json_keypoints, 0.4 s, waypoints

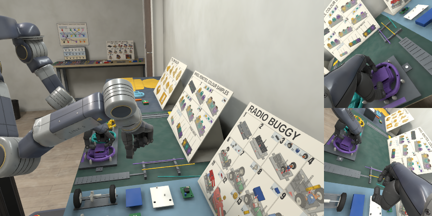R 502 -340 124, 0 0 -100, 35 94 0, 5, tips 17 32 106, 18 61 108, 6 44 74, -10 40 66, -22 39 60. L 379 -136 40, 3 0 -100, -100 0 -3, 17, tips 17 -24 106, 17 -69 107, 7 -44 67, -10 -41 59, -22 -41 54. Base. Camera 492 -911 473, 15 93 -34, 99 -17 -2
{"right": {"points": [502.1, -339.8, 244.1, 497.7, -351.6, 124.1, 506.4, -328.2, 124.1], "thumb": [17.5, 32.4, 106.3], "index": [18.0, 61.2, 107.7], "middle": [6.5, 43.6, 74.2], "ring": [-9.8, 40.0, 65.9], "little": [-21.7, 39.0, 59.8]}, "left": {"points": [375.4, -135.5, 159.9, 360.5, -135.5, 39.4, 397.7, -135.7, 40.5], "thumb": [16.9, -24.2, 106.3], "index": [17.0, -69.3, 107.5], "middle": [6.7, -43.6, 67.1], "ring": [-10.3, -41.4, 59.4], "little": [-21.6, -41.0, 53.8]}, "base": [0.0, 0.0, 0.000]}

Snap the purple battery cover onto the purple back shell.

{"right": {"points": [502.1, -340.0, 244.0, 497.7, -351.7, 124.0, 506.3, -328.5, 124.0], "thumb": [17.5, 32.2, 106.4], "index": [17.7, 61.3, 107.7], "middle": [6.4, 43.9, 73.4], "ring": [-9.8, 40.1, 66.0], "little": [-21.5, 39.0, 59.8]}, "left": {"points": [375.8, -135.5, 158.7, 358.8, -135.6, 38.1, 400.2, -135.8, 39.4], "thumb": [16.8, -21.0, 106.5], "index": [16.9, -72.5, 107.7], "middle": [6.6, -43.6, 67.0], "ring": [-10.5, -41.6, 59.2], "little": [-21.1, -41.0, 53.6]}, "base": [0.1, -0.2, 0.000]}
